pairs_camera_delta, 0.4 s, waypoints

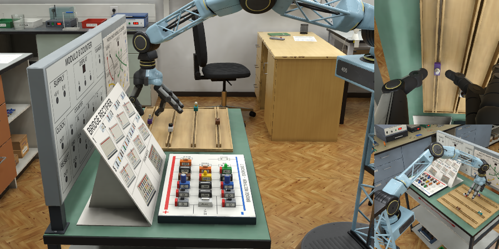R -150 -55 1727, 0 93 36, 100 1 -4, 42, tips 0 -34 176, 30 125 157, 0 31 178, -30 125 157. Camera 630, -1 -94 -35

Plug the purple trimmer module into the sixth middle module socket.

position x=+2 y=+22 z=+7 rotation rx=+0.1 ry=-0.8 rz=-0.8 grip=-33 thumb thumb_x=+0 thumb_y=+18 thumb_z=+0 index index_x=+0 index_y=+0 index_z=+0 middle middle_x=+0 middle_y=-17 middle_z=+0 ring ring_x=+0 ring_y=+0 ring_z=+0
